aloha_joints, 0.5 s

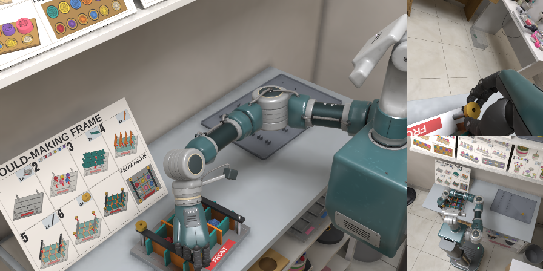R joints 82 -13 -87 80 109 -69 -52, 302 304 91, 1 -1 -100, -77 63 -1, 18, tips 15 30 124, 25 63 125, 6 63 125, -10 40 60, -21 40 54. Torso joints 667. Base. Camera -220 868 1034, 53 -59 -61, -75 -66 -1
[1.435, -0.227, -1.523, 1.403, 1.911, -1.211, -0.909, 0.19, 0.015, 0.030, 0.124, 0.025, 0.063, 0.125, 0.006, 0.063, 0.125, -0.010, 0.040, 0.060, -0.021, 0.040, 0.054, 0.667, 0.000, 0.000, 0.000]

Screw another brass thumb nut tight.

[1.485, -0.110, -1.592, 1.781, 1.264, -0.981, 0.362, 0.04, 0.019, 0.064, 0.109, 0.021, 0.046, 0.119, 0.005, 0.048, 0.118, -0.010, 0.042, 0.057, -0.021, 0.041, 0.052, 0.667, 0.000, 0.000, 0.000]
